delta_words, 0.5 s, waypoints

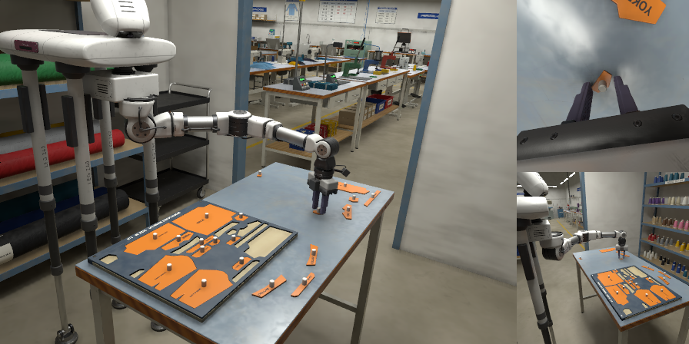R 249 599 1263, -1 100 0, 50 1 -87, 34. Base. Camera 622, 2 35 94, 100 -6 0

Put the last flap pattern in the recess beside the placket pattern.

R down 3 tipaway 0 close 34 B500500500
